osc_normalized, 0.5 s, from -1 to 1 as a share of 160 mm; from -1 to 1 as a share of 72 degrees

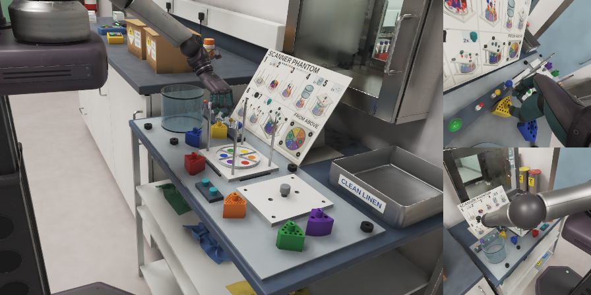R 542 226 877, 3 -6 -100, 44 -89 6, 21, tips 15 28 124, 23 65 125, 6 65 125, -10 40 66, -21 39 60. Base. Camera 48 -814 1317, 39 81 -44, 91 -41 6

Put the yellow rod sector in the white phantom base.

[-0.012, 0.001, -0.181, 0.000, 0.000, 0.000, 0.54, 0.000, 0.000, 0.000, 0.000, 0.000, 0.000, 0.000, 0.000, 0.000, 0.000, 0.000, 0.000, 0.000, 0.000, 0.000, 0.000, 0.000, 0.000]
